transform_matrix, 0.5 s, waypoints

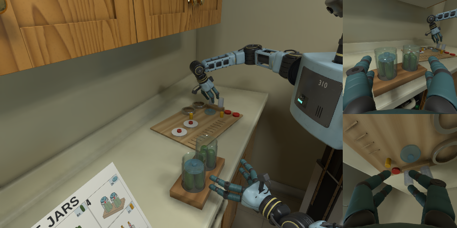R 347 -511 133, -45 -21 -87, 43 -90 -1, 35, tips 18 -26 131, 19 26 131, -19 25 131, -19 -26 131. L 406 128 137, 53 -85 0, -85 -53 0, 112, tips 19 66 131, 19 -66 131, -19 -66 131, -19 66 131. Base. Camera 576 637 622, 1 -89 -46, -100 0 -3
right matrix: 0.780 0.430 -0.454 0.347 0.376 -0.903 -0.209 -0.511 -0.500 -0.008 -0.866 0.133; gripper: 0.035; thumb: 0.018 -0.026 0.131; index: 0.019 0.026 0.131; middle: -0.019 0.025 0.131; ring: -0.019 -0.026 0.131
left matrix: 0.004 -0.846 0.534 0.406 -0.001 -0.534 -0.846 0.128 1.000 0.003 -0.003 0.137; gripper: 0.112; thumb: 0.019 0.066 0.131; index: 0.019 -0.066 0.131; middle: -0.019 -0.066 0.131; ring: -0.019 0.066 0.131
base: 0.000 0.000 0.000

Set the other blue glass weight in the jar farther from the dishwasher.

right matrix: 0.754 0.491 -0.435 0.335 0.424 -0.871 -0.248 -0.558 -0.501 0.002 -0.866 0.084; index: 0.019 0.025 0.131; ring: -0.019 -0.025 0.131
left matrix: 0.005 -0.845 0.534 0.406 0.000 -0.534 -0.845 0.128 1.000 0.004 -0.003 0.137
